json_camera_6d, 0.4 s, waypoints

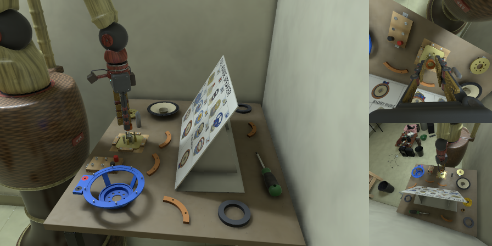R -200 -5 922, 1 87 49, -37 -45 81, 28. Camera 539, -1 -87 -49
{"arm": {"position": [-0.200, -0.005, 0.922], "rotation": [-0.927, 0.196, -0.320, -0.375, -0.454, 0.809], "gripper": 0.028}}

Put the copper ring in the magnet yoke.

{"arm": {"position": [-0.201, 0.001, 0.926], "rotation": [-0.926, 0.198, -0.320, -0.376, -0.448, 0.811], "gripper": 0.025}}
